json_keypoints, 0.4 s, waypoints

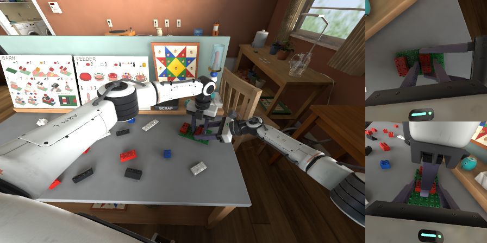R 593 71 23, 10 85 -51, 99 -12 0, 73. L 591 73 26, 0 0 -100, -12 -99 0, 46. Base. Head 17 44. Camera 146 24 513, 69 22 -69, 30 -95 0
{"right": {"points": [581.3, -31.2, 84.9, 546.9, 76.4, 23.2, 639.7, 65.7, 23.4]}, "left": {"points": [590.5, 73.5, 145.9, 587.2, 40.1, 26.0, 595.0, 106.1, 25.8]}, "base": [0.0, 0.0, 0.000], "head": [0.301, 0.761]}

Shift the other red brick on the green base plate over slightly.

{"right": {"points": [580.4, -30.9, 69.7, 546.6, 74.8, 4.6, 639.3, 63.4, 4.8]}, "left": {"points": [593.1, 74.6, 146.7, 592.1, 64.6, 26.7, 594.5, 84.4, 26.7]}, "head": [0.300, 0.761]}
